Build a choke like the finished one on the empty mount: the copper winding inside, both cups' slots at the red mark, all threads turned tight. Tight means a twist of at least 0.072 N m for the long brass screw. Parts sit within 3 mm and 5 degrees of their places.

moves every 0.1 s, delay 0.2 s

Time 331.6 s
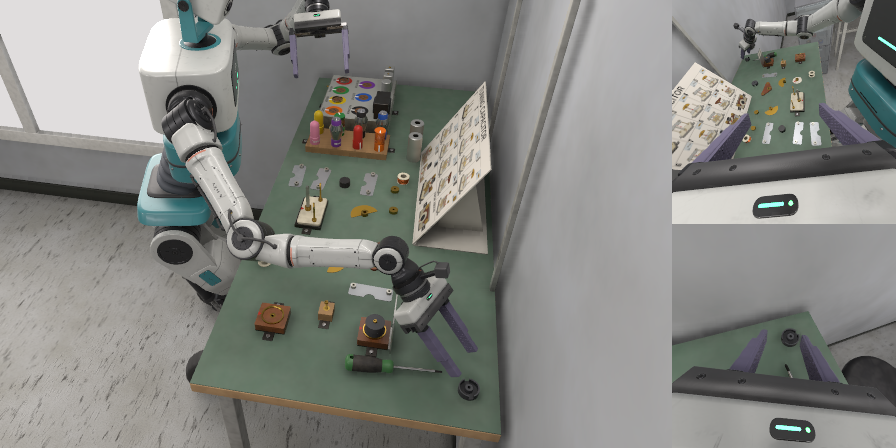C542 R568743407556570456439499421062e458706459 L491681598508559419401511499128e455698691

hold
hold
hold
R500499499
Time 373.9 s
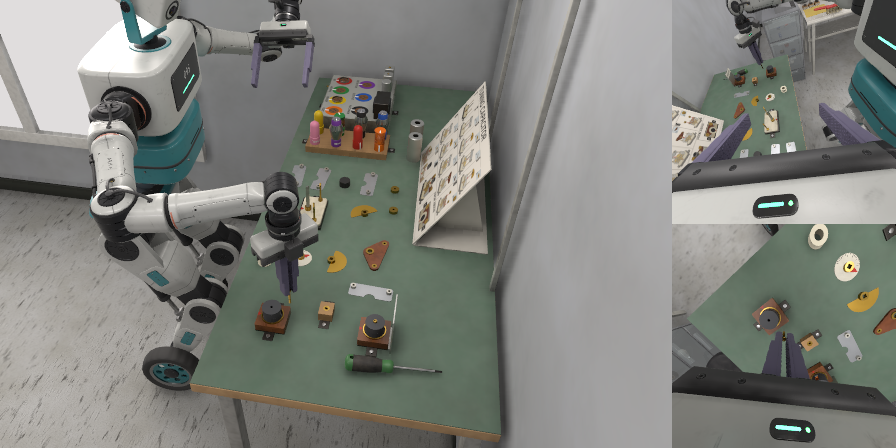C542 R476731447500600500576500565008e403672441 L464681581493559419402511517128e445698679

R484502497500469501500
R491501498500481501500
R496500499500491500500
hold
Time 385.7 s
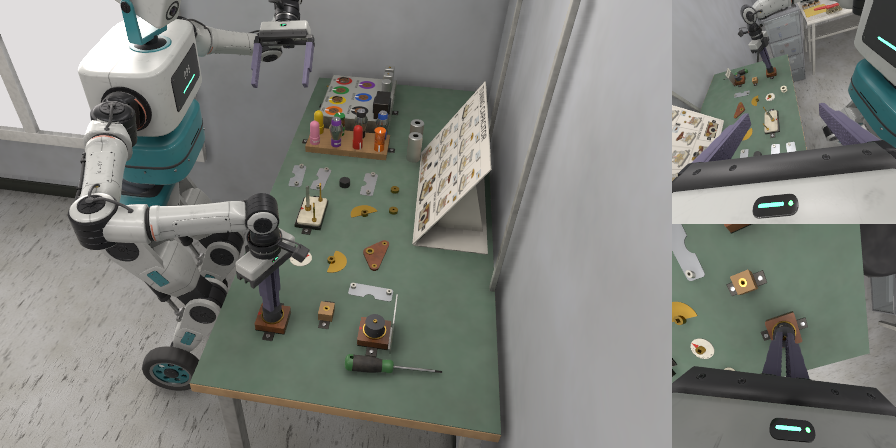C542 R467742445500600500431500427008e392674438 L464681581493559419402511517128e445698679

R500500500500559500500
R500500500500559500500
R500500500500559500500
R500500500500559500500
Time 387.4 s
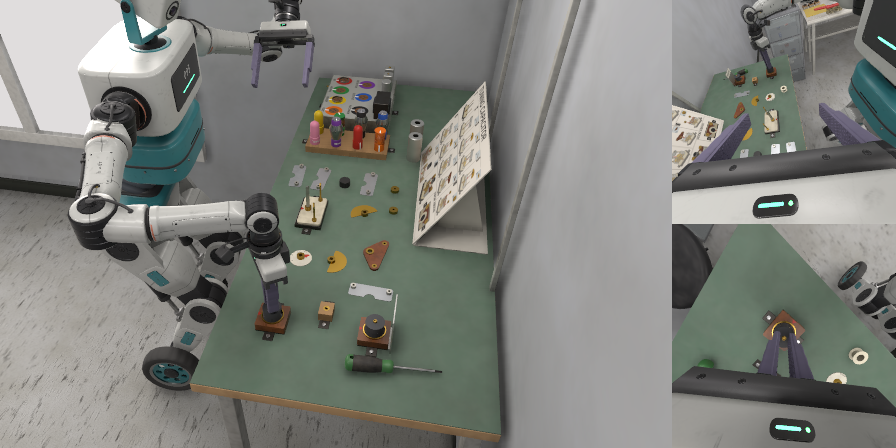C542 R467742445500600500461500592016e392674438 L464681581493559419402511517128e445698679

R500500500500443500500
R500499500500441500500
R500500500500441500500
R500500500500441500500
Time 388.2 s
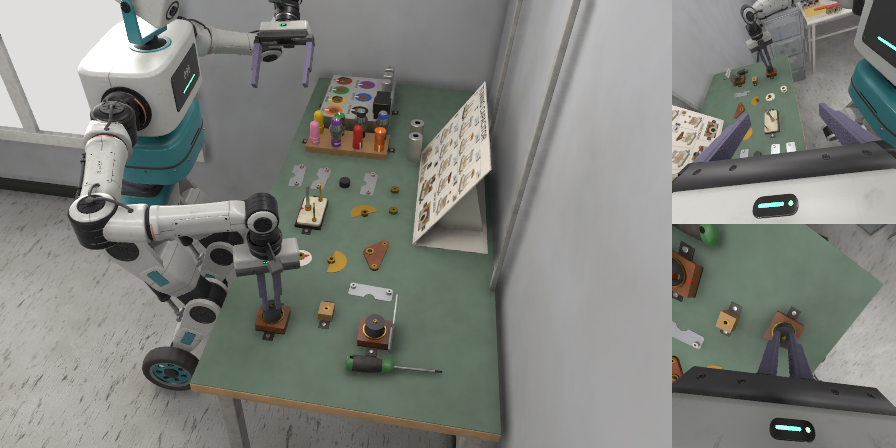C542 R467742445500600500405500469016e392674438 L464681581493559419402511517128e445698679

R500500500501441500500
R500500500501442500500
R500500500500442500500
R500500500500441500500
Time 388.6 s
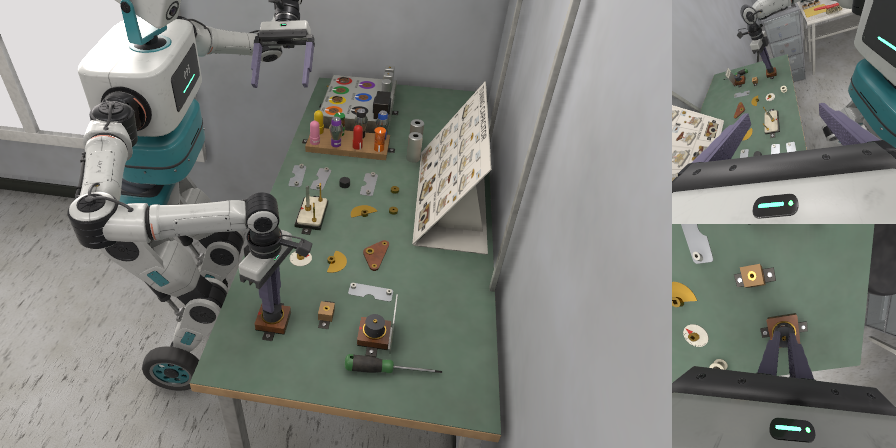C542 R467742445500600500465500406016e393673438 L464681581493559419402511517128e445698679

R500500500500441500500
R500500500500441500500
R500500500501441500500
R500500500501441500500e501497499
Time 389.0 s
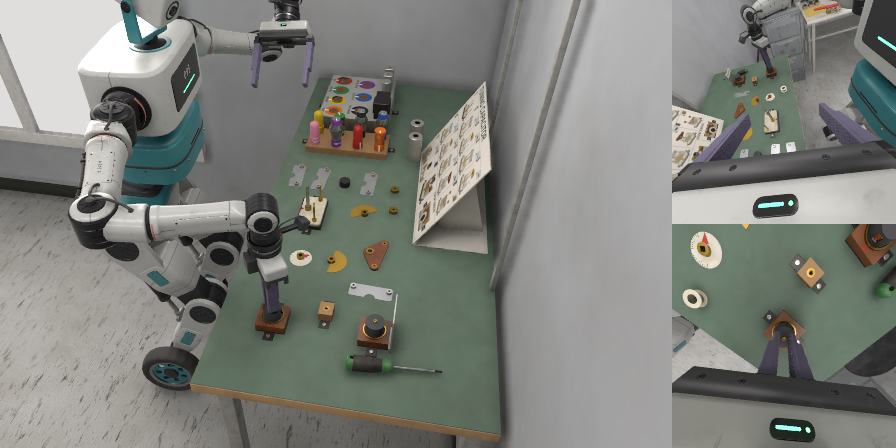C542 R467742445500600500550500414016e393674438 L464681581493559419402511517128e445698679

R500500500500441500500
R500500500500441500500
R500500500500441500500
R500500500500441500500
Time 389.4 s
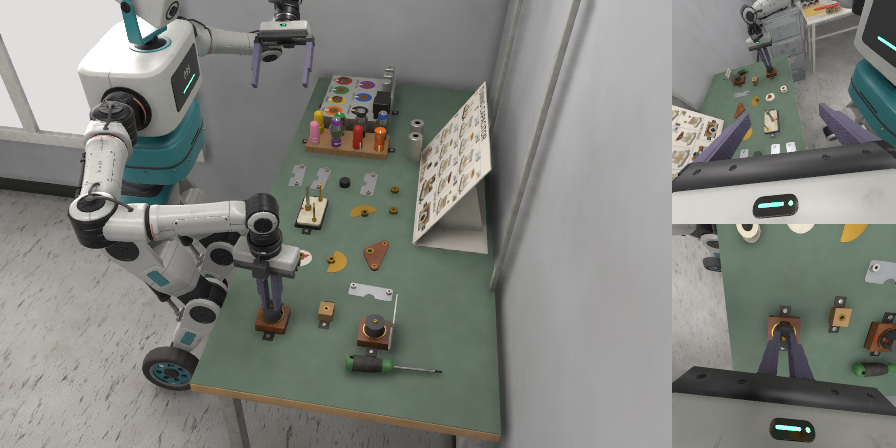C542 R467742445500600500599500486016e393673438 L464681581493559419402511517128e445698679

R499500500500441500500
R500500500500441500500
R500500500500441500500
R500500500500445500485
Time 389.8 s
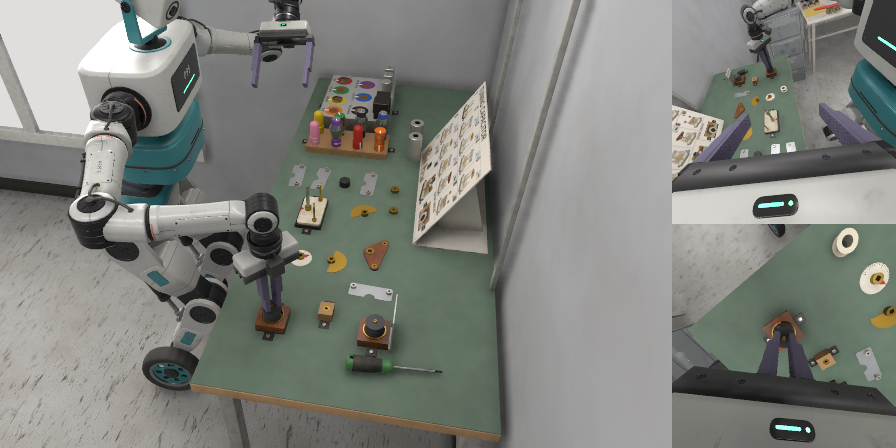C542 R467742445500600500573500568016e392674438 L464681581493559419402511517128e445698679

R500500500500466500500
hold
hold
R500500500500500500500
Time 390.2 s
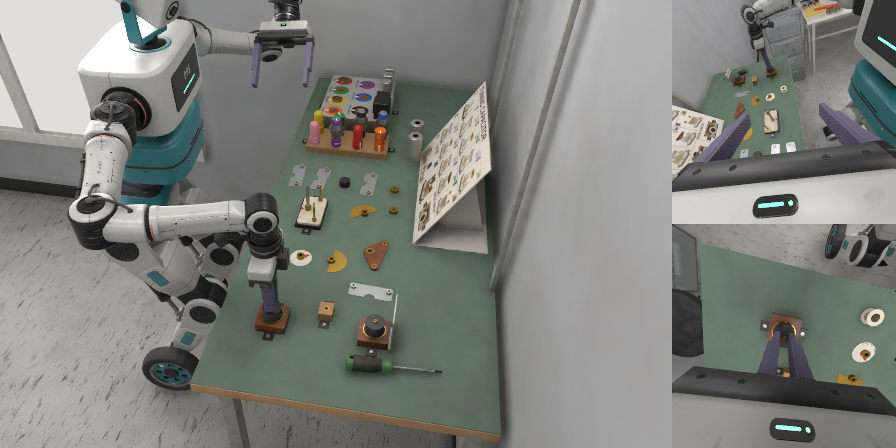C542 R467742445500600500508500600016e392674438 L464681581493559419402511517128e445698679

hold
R500500500500504500500
R500500500500525500500e502496499
R500500500500547500500
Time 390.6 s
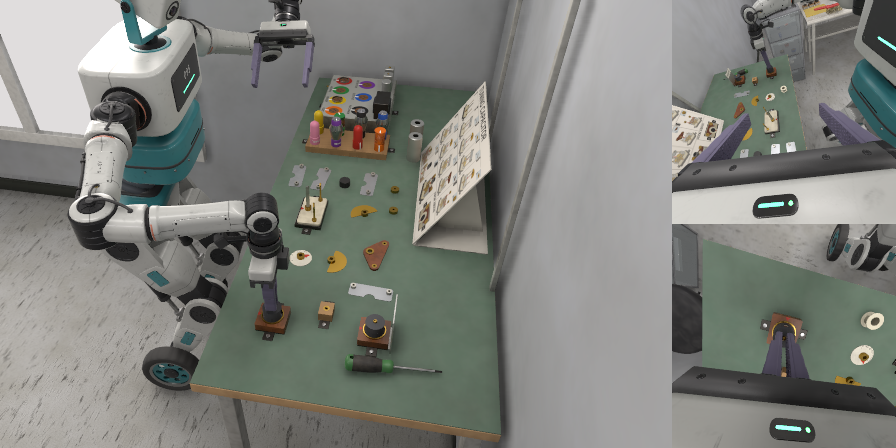C542 R467742445500600500507500600008e392674438 L464681581493559419402511517128e445698679

R500500500500557500500
R500500500500559500500
R500500500500559500500
R500500500500559500500
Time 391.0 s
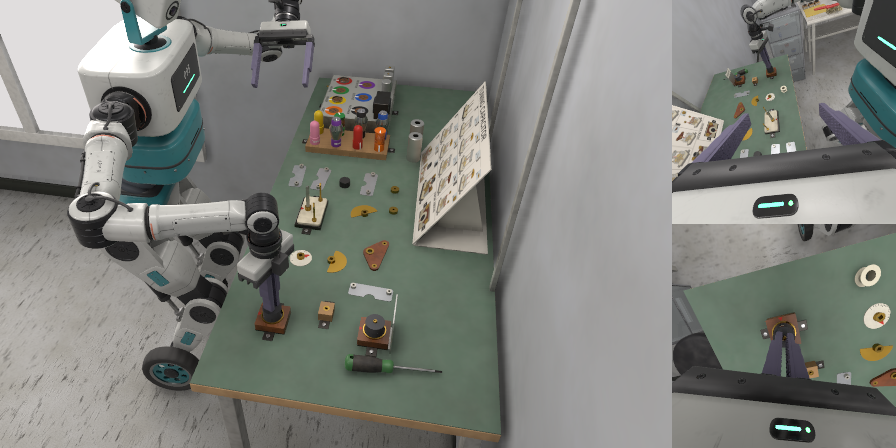C542 R467742445500600500561500579008e392673438 L464681581493559419402511517128e445698679

R500500500500559500500
R500500500500559500500
R500500500500559500500
R500500500500559500500e501497499
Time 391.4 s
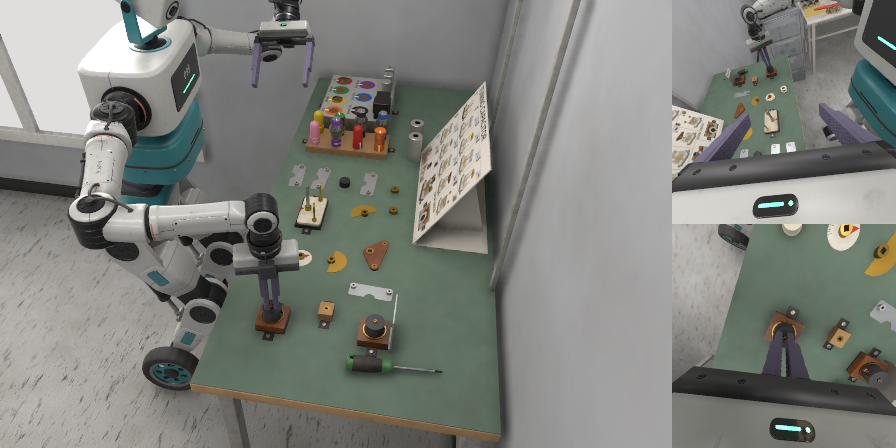C542 R467742445500600500600500501008e392674438 L464681581493559419402511517128e445698679

R500500500500559500500
R500500500500559500500
R500500500500559500500
R500500500500559500500
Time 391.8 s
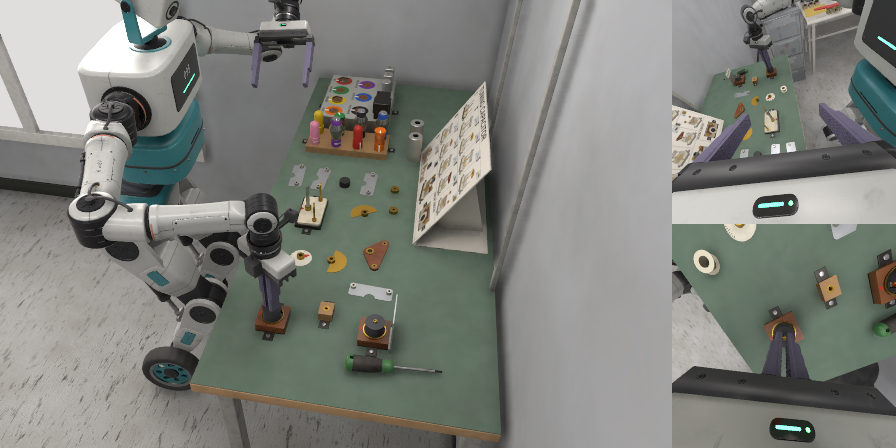C542 R467742445500600500563500423008e392673438 L464681581493559419402511517128e445698679

R500500500500559500500
R500500500500559500500
R500500500500559500500
R500500500500559500500
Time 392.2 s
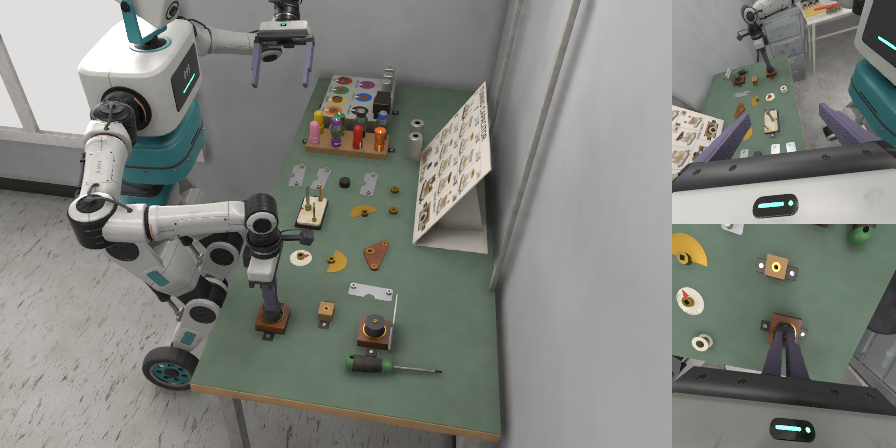C542 R467742445500600500479500402008e392674438 L464681581493559419402511517128e445698679

R500500500500559500500e502497499
R500500500500559500500
R500500500500559500500
R500500500500559501500
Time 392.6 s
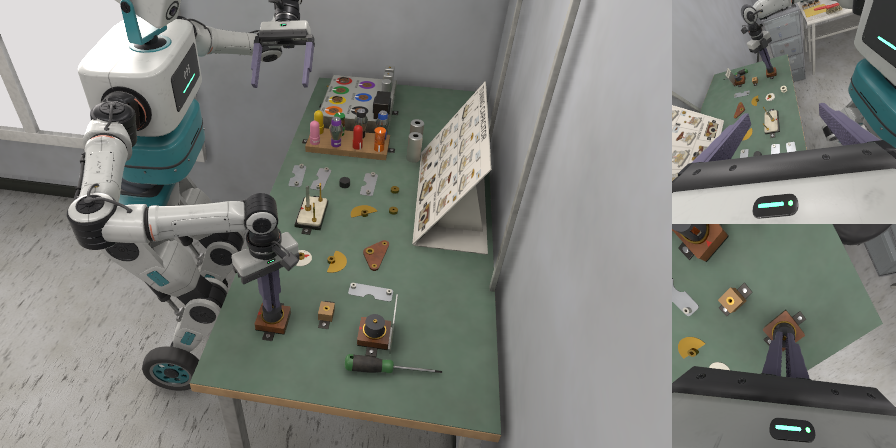C542 R467742445501600500411501455008e392674438 L464681581493559419402511517128e445698679

R500500500500559501500
R500500500500559500500
R500500500500559500500
R500500500500555500500
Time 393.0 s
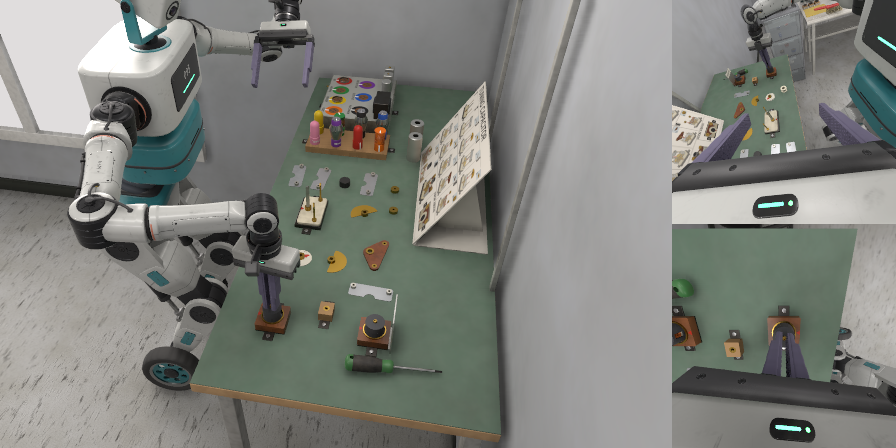C542 R467742445500600500409500542008e392674438 L464681581493559419402511517128e445698679

R500500500500534500500
R500500500500512500500
hold
hold
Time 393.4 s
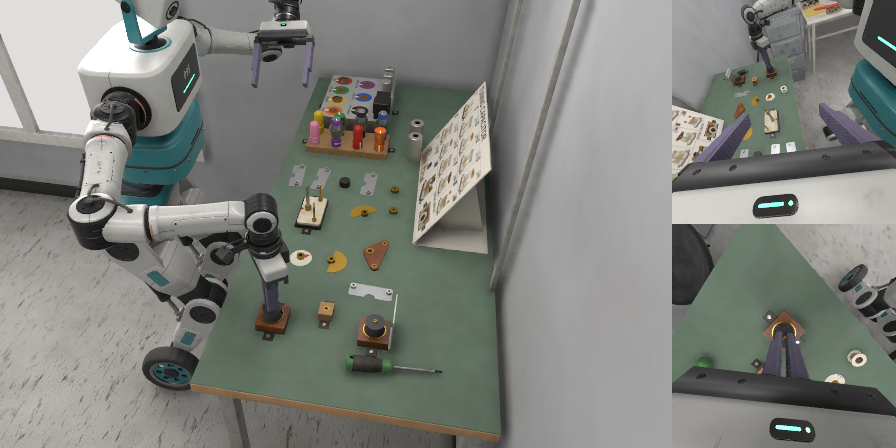C542 R467742445500600500461500592008e392674438 L464681581493559419402511517128e445698679

R500500500500500500510
R500500500500500500508
hold
hold
R500500500500496500500
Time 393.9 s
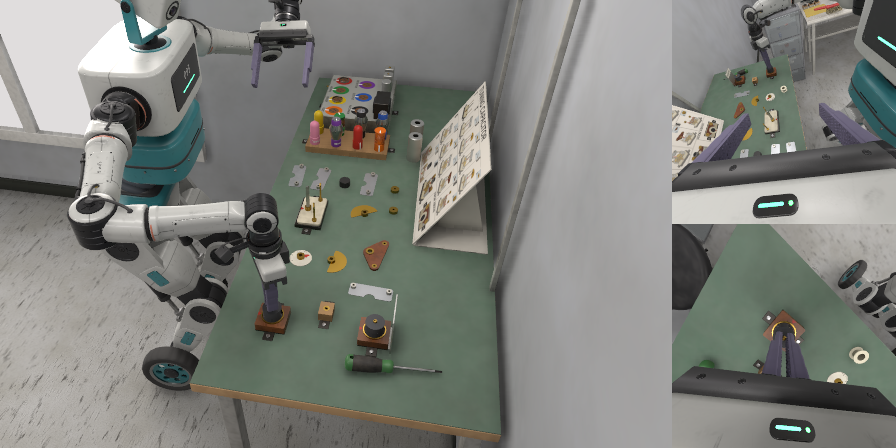C542 R467742445500600500463500593013e392674438 L464681581493559419402511517128e445698679

R500500500500475500500
R500500500500453500500e501497499
R500500500500443500500
R500500500500441500500
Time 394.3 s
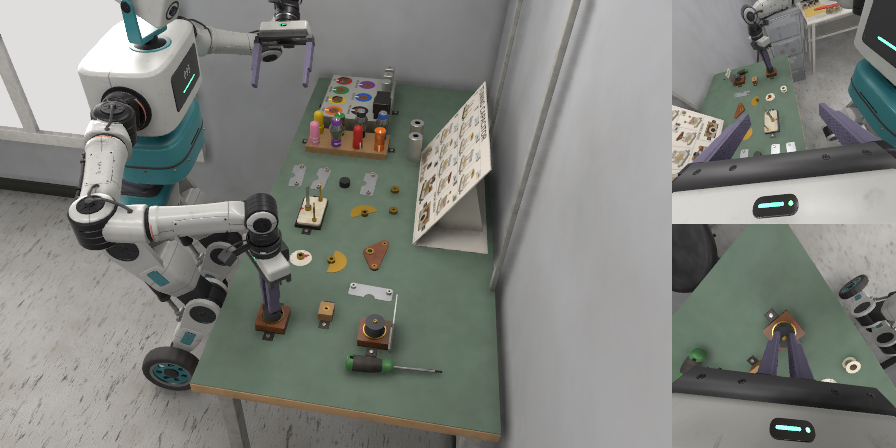C542 R467742445500600500440500580016e392674438 L464681581493559419402511517128e445698679

R500501500500441500500
R500500500500441500500
R500500500500441500500
R500500500500441500500
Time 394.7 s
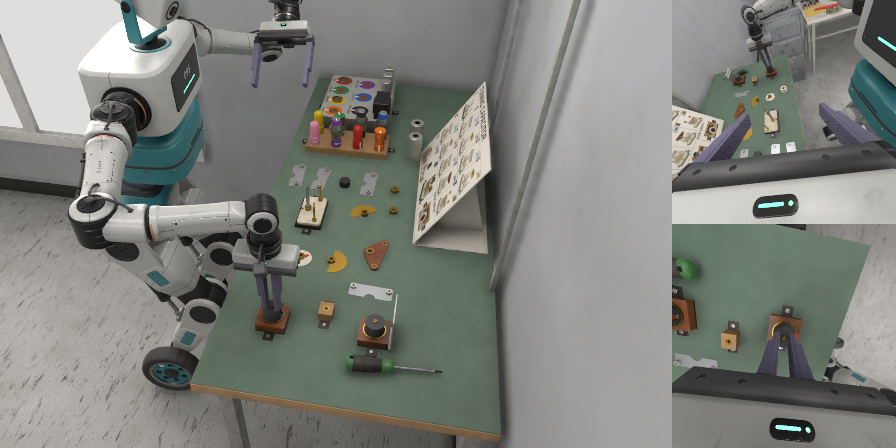C542 R467742445500600500400500504016e392674438 L464681581493559419402511517128e445698679

R500500500500441500500
R500500500500441500500e499497499
R500500500500441500500
R500499500501441500500
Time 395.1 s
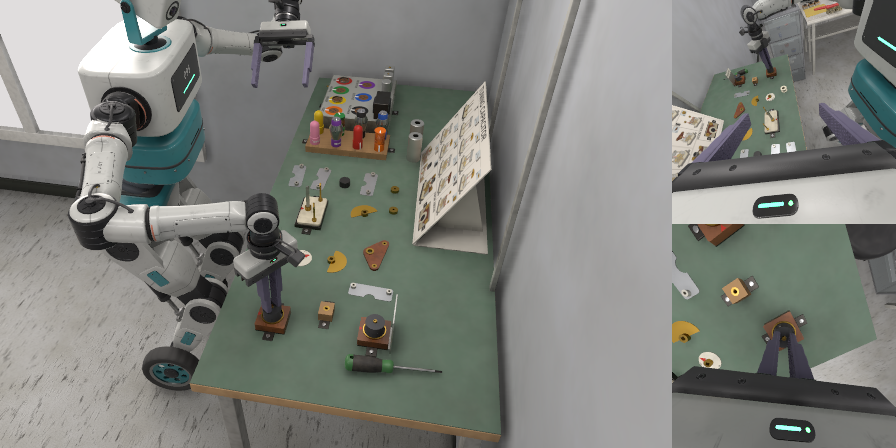C542 R467742445500600500435500424016e392674438 L464681581493559419402511517128e445698679

R500500500501441500500
R500500500500441499500
R500500500500441499500
R500500500500441500500
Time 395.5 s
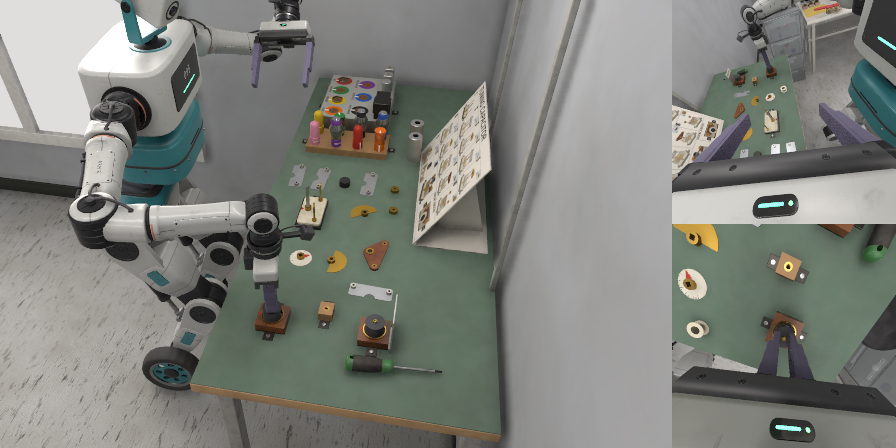C542 R467742445500600500519500402016e393674438 L464681581493559419402511517128e445698679

R500500500500441501500
R500500500500441500500
R500500500500441500500e501497499
R500500500500441500500
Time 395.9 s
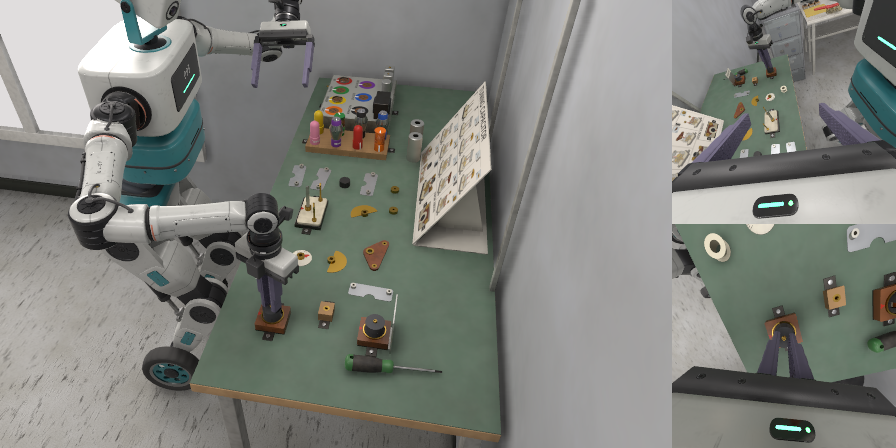C542 R467742445500600500588500453016e392674438 L464681581493559419402511517128e445698679

R500500500500441500500
R500501500500441500500
R500500500500441500500
R500500500500441500500
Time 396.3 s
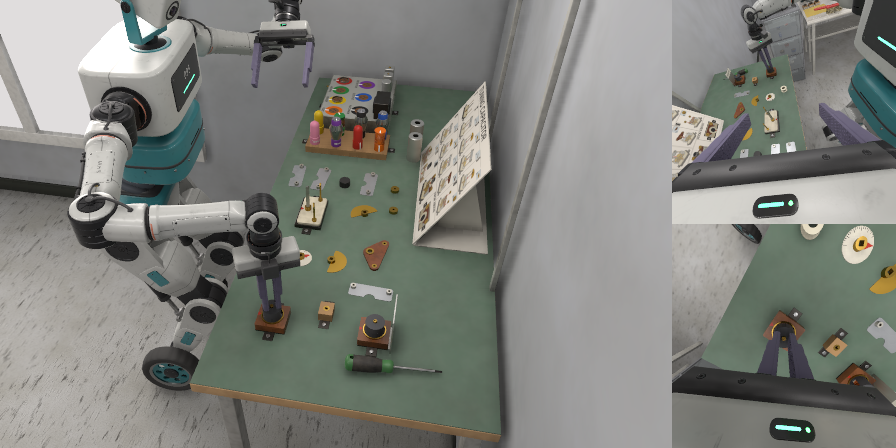C542 R467742445500600500592500540016e392674438 L464681581493559419402511517128e445698679

R500500500500441500500
R500500500500445501484
R500500500500466501500
R500500500500488500500
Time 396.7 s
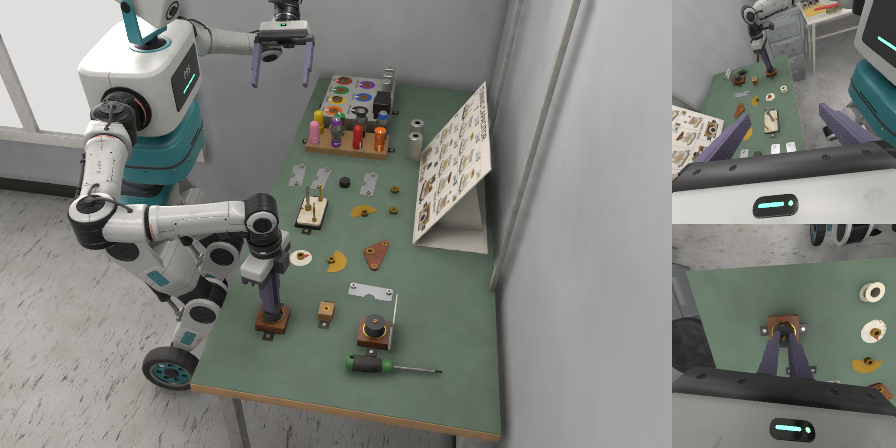C542 R467742445500600500527500596016e392674438 L464681581493559419402511517128e445698679

hold
hold
hold
R500500500500504500500
R500500500500525500500e500497499
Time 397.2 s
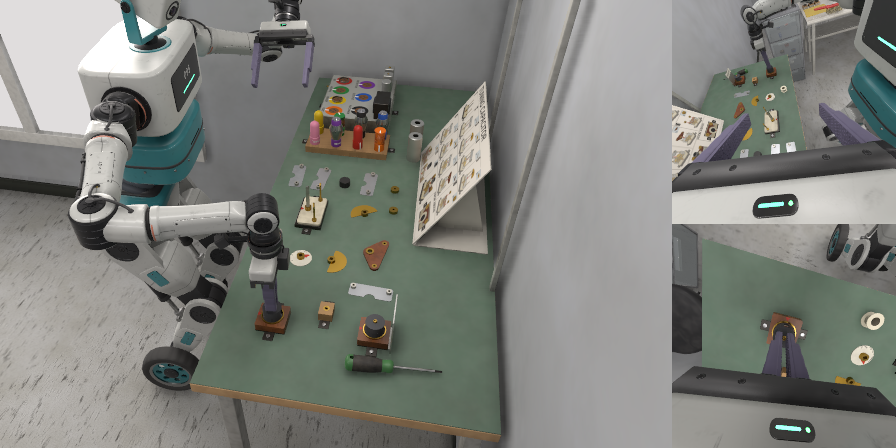C542 R467742445500600500507500600008e393674438 L464681581493559419402511517128e445698679

R500500500500547500500
R500500500500557500500
R500500500500559500500
R500500500500559500500
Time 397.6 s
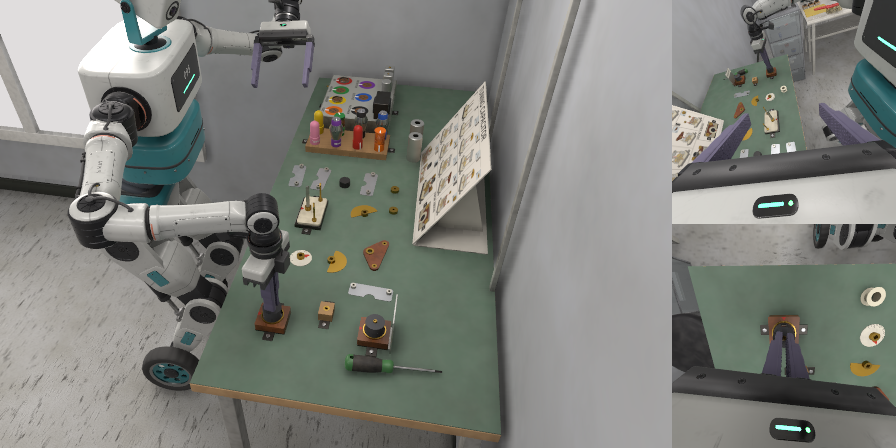C542 R467742445500600500542500591008e393673438 L464681581493559419402511517128e445698679

R500500500500559500500
R500500500500559500500
R500500500500559500500
R500500501500559500500e500497499
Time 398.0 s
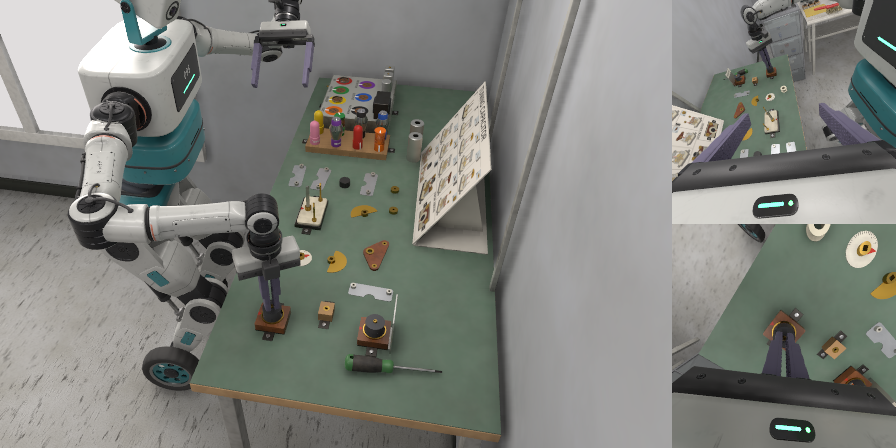C542 R467742445500600500597500524008e392674438 L464681581493559419402511517128e445698679

R500500501500559500500
R500500500500559500500
R500500500500559500500
R500500500500559500500
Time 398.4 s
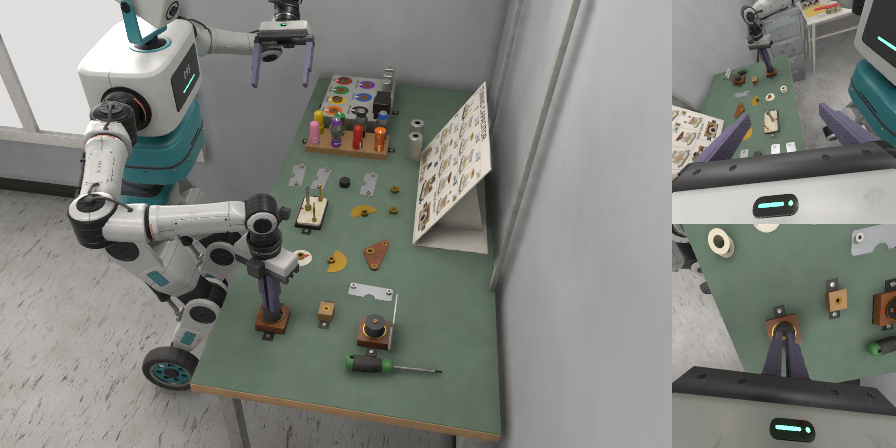C542 R467742445500600500579500439008e392673438 L464681581493559419402511517128e445698679

R501500500500559500500
R501500500500559500500
R501500500500559500500
R501500500499559500500e500497499
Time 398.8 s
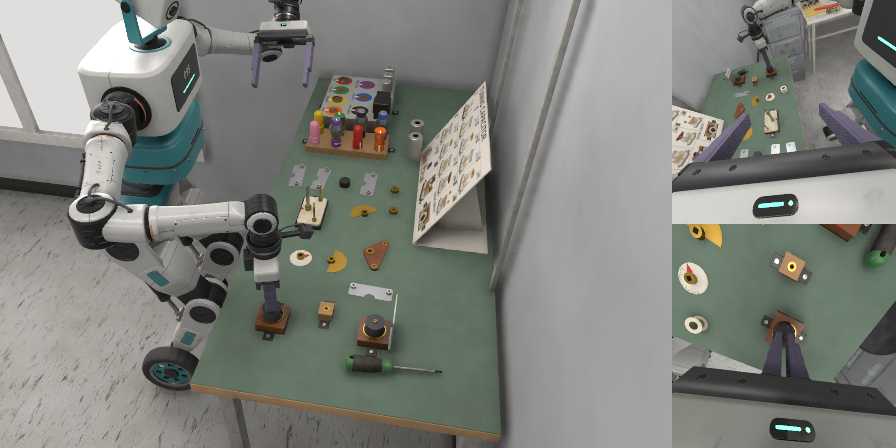C542 R467742445500600500502500400008e392674438 L464681581493559419402511517128e445698679

R500500500499559500500
R500500500500559500500
R500500500500559500500
R500500500500559500500
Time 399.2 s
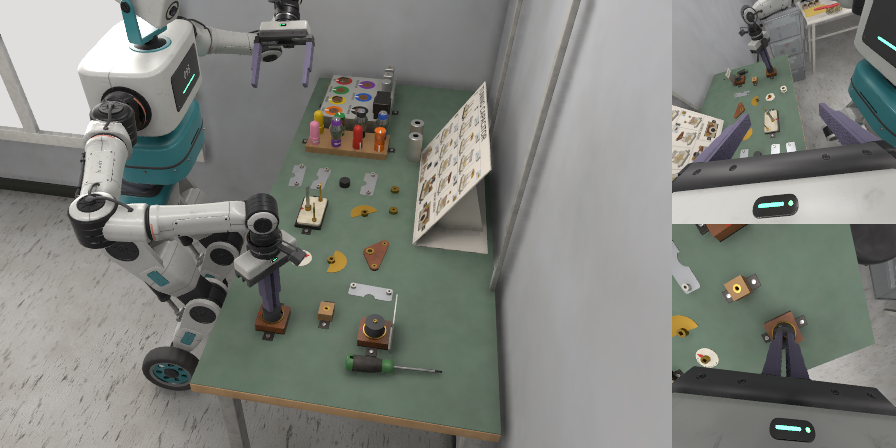C542 R467742445500600500423500436008e392673438 L464681581493559419402511517128e445698679

R500500500499559500500
R500500500500559500500
R500500500500559500500
R500500500500559500500
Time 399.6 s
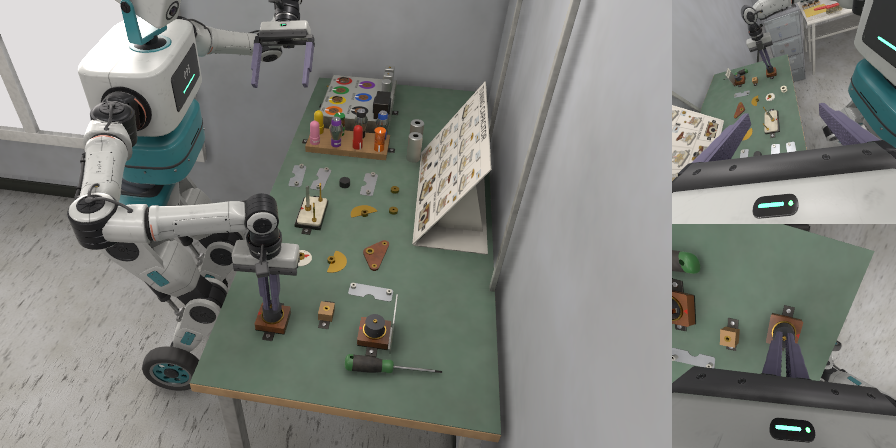C542 R467742445500600500402500520008e392674438 L464681581493559419402511517128e445698679

R500500500500555500500e501497499
R500500500500534500500
R500500500500512500500
hold
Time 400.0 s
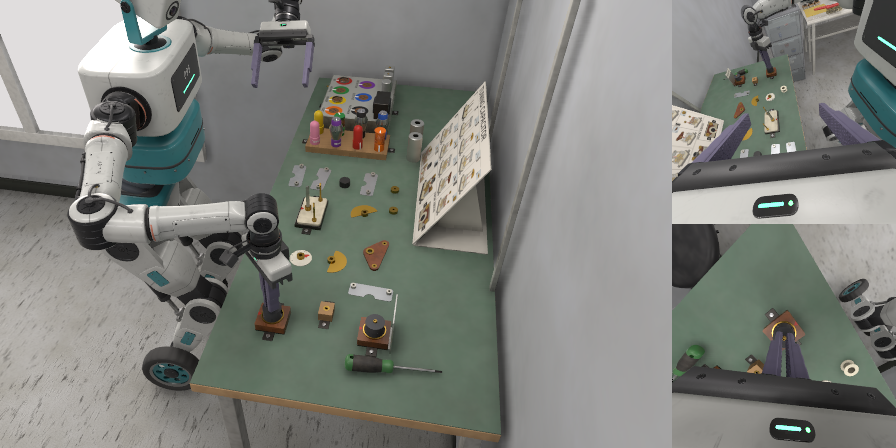C542 R467742445500600500453500588008e392674438 L464681581493559419402511517128e445698679

hold
R500500500500500500510
R500500500500500500508
hold
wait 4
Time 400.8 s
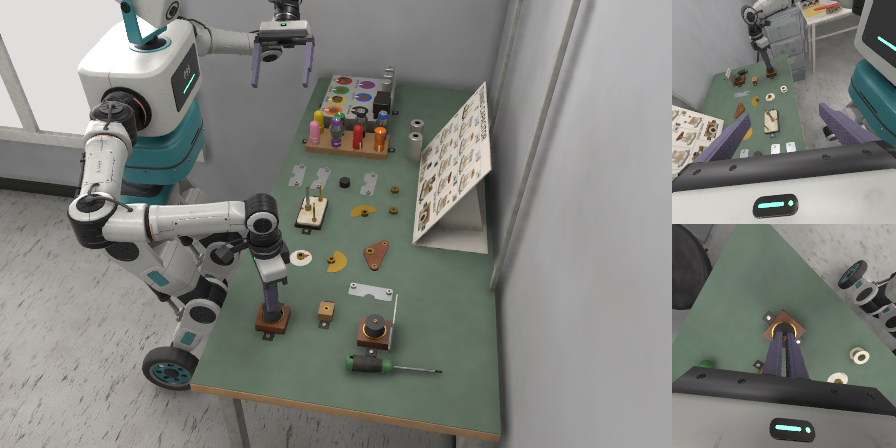C542 R467742445500600500462500593008e392673438 L464681581493559419402511517128e445698679

hold
R500500500500496500500
R500500500500475500500
R500500500500453500500
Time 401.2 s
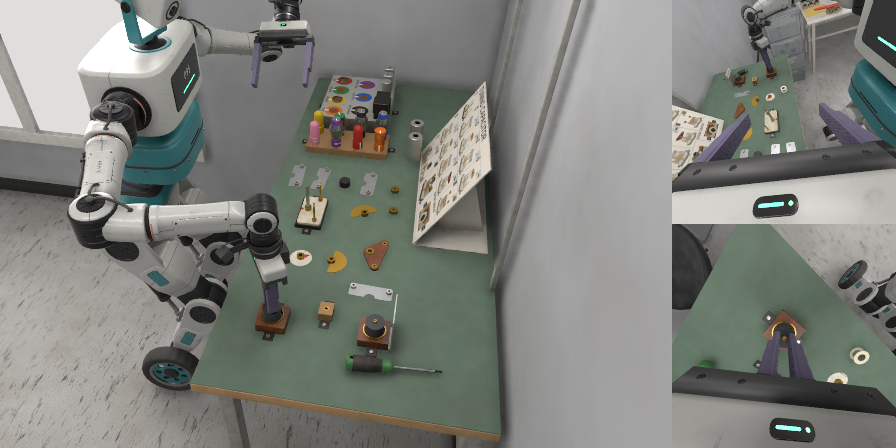C542 R467742445500600500462500593016e392673438 L464681581493559419402511517128e445698679

R500500500500443500500
R500500500500441500500
R500500500500441500500
R500500500500441500500
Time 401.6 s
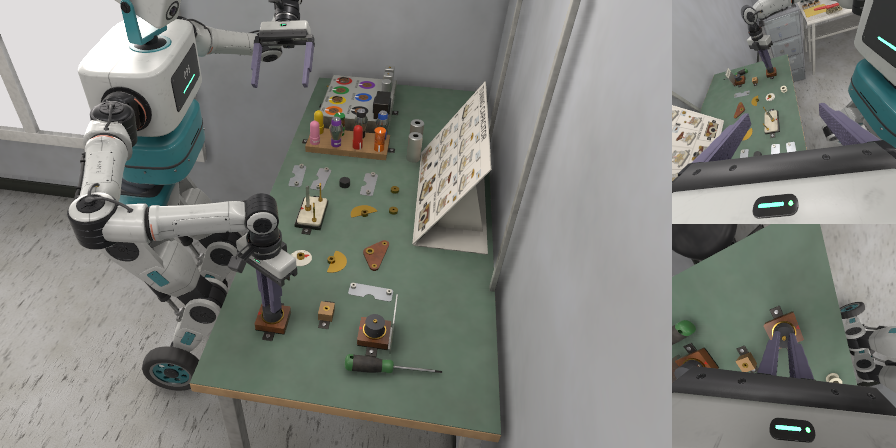C542 R467742445500600500417500556016e392674438 L464681581493559419402511517128e445698679

R500500500500441500500
R500500500500441500500
R500500500500442500500e500497499
R500500500500442500500
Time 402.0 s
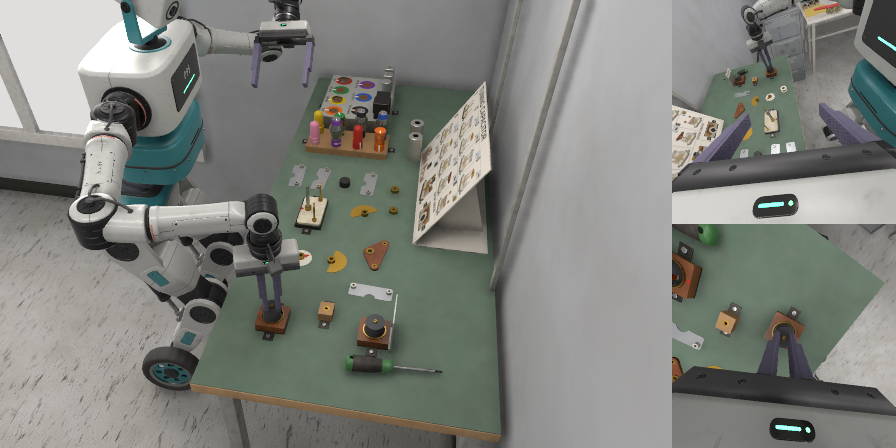C542 R467742445500600500405500470016e392674438 L464681581493559419402511517128e445698679

R500499500500441500500
R500500500500441500500
R500500500501441500500
R500500500501445500500
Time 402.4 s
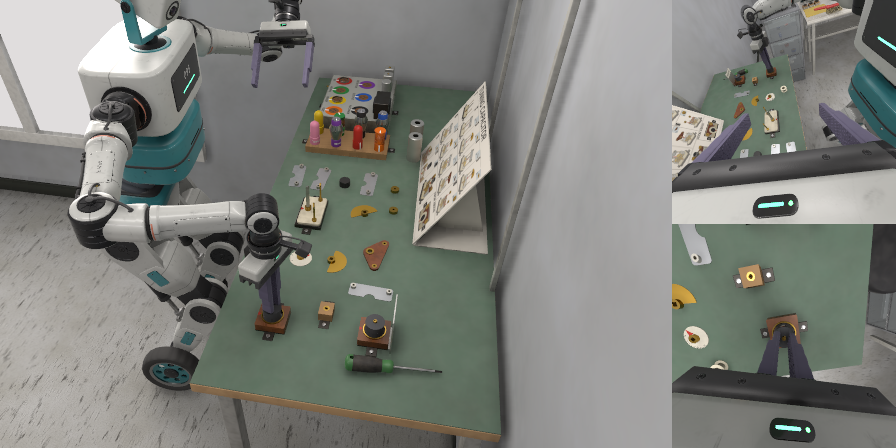C542 R467742445500600500463500407016e392674438 L464681581493559419402511517128e445698679

R500500500500466500500
R500500500500488500500
hold
hold
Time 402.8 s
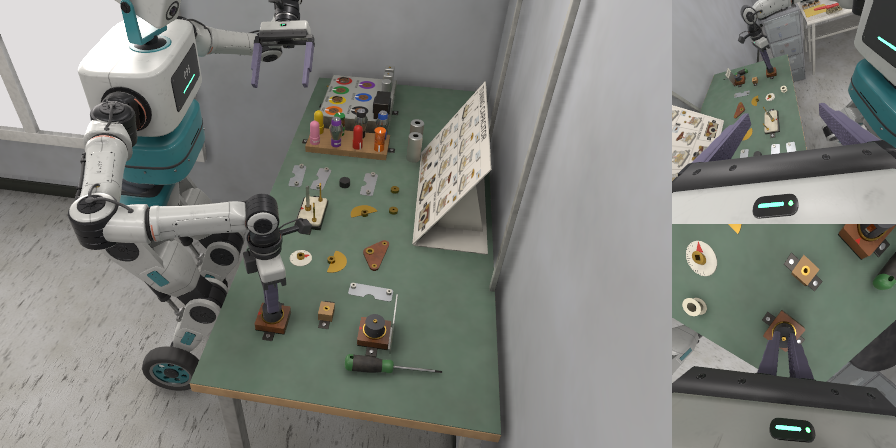C542 R467742445500600500535500406016e393674438 L464681581493559419402511517128e445698679

hold
R500501500500501500484
hold
hold
hold
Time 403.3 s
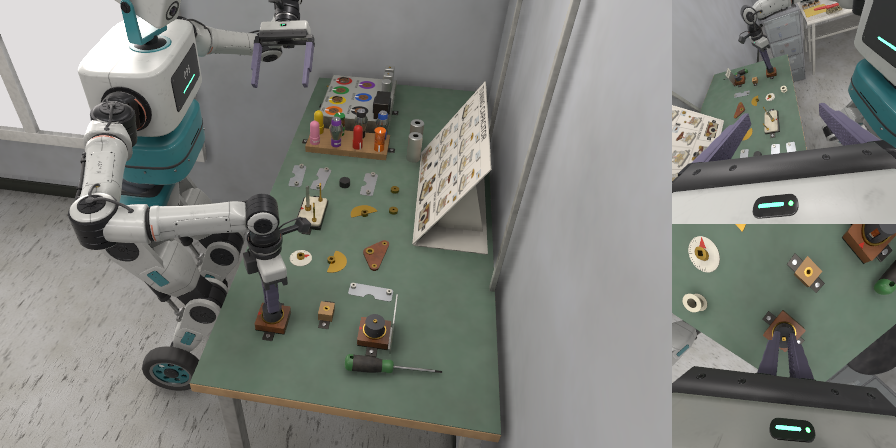C542 R467742445500600501536501407016e393674438 L464681581493559419402511517128e445698679

hold
hold
R500500500500503500500
R500500500500523500500
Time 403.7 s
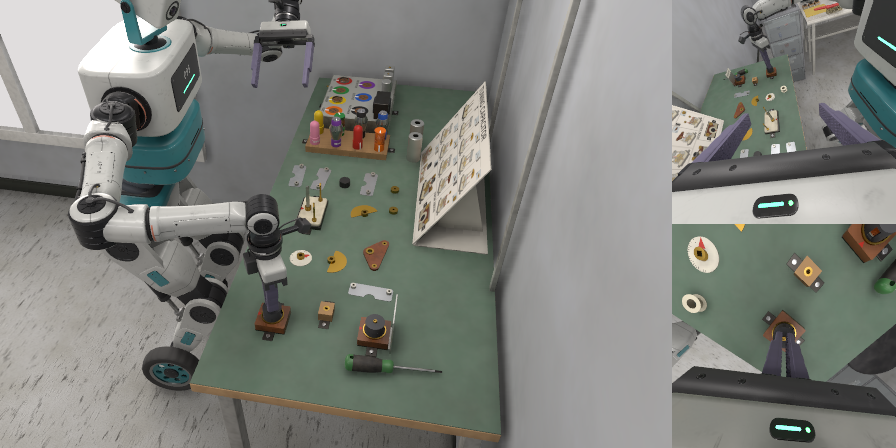C542 R467742445500600500536500407008e393674438 L464681581493559419402511517128e445698679

R500500500500544500500
R500500500499553500500e500497499
R500500500499554500500
R500500500500554500500
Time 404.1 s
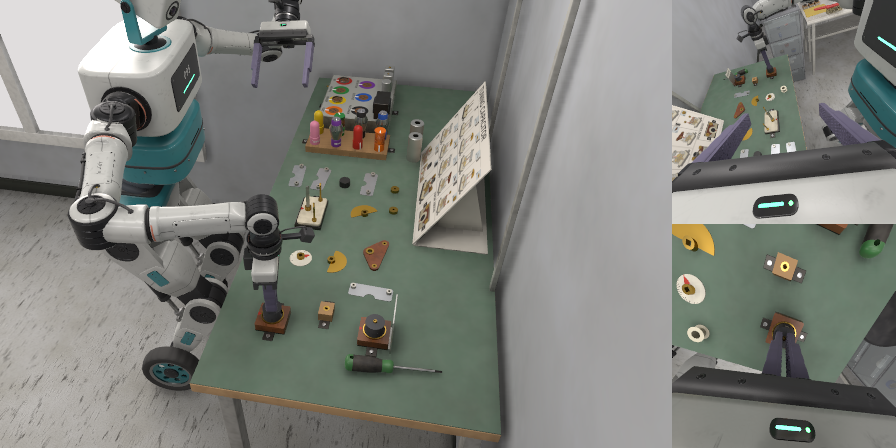C542 R467742445500600500493500400008e392674438 L464681581493559419402511517128e445698679

R500500500500555500500
R500500500500555500500
R500500500500555500500
R500500501500555500500
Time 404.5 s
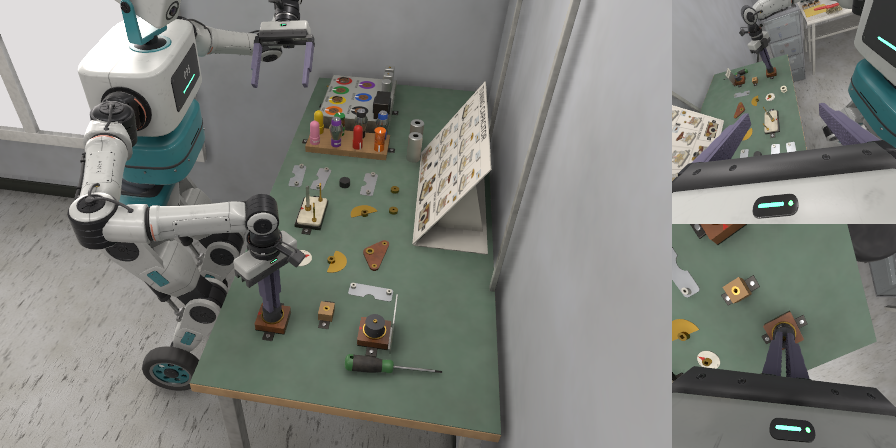C542 R467742445500600500421500438008e392674438 L464681581493559419402511517128e445698679

R500500501500555500500
R500500500500555500500
R500500500500555500500e501497499
R500500500500555500500
